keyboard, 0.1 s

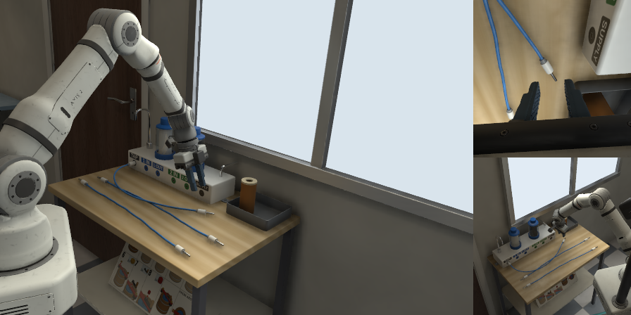R -84 519 1180, 28 96 -8, 56 -9 82, 32. Camera 616, 3 33 94, 100 -8 0

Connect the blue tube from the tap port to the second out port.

> f12 s2 k1 q4
